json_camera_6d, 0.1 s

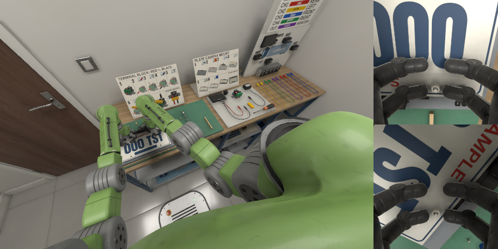R -218 49 819, -5 62 78, -85 -43 29, 17, tips 18 -17 131, 18 16 131, -18 17 130, -18 -16 131. L -364 108 779, 3 63 78, -92 33 -23, 17, tips 18 16 130, 18 -16 131, -18 -17 130, -18 17 130. Base. Camera 759, 0 -57 -82
{"right": {"position": [-0.218, 0.049, 0.819], "rotation": [-0.519, 0.651, -0.554, -0.854, -0.430, 0.293], "gripper": 0.017, "thumb": [0.018, -0.017, 0.131], "index": [0.018, 0.016, 0.131], "middle": [-0.018, 0.017, 0.130], "ring": [-0.018, -0.016, 0.131]}, "left": {"position": [-0.364, 0.108, 0.779], "rotation": [0.399, 0.706, -0.584, -0.916, 0.329, -0.228], "gripper": 0.017, "thumb": [0.018, 0.016, 0.130], "index": [0.018, -0.016, 0.131], "middle": [-0.018, -0.017, 0.130], "ring": [-0.018, 0.017, 0.130]}, "base": [0.000, 0.000, 0.000]}

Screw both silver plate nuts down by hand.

{"right": {"position": [-0.208, 0.052, 0.818], "rotation": [-0.033, 0.771, -0.636, -0.999, -0.028, 0.018], "gripper": 0.017, "thumb": [0.018, -0.017, 0.131], "index": [0.018, 0.017, 0.130], "middle": [-0.018, 0.016, 0.130], "ring": [-0.018, -0.016, 0.131]}, "left": {"position": [-0.357, 0.103, 0.782], "rotation": [0.797, 0.446, -0.407, -0.600, 0.659, -0.454], "gripper": 0.017, "thumb": [0.018, 0.016, 0.130], "index": [0.018, -0.016, 0.130], "middle": [-0.018, -0.017, 0.130], "ring": [-0.018, 0.017, 0.130]}, "base": [0.000, 0.000, 0.000]}
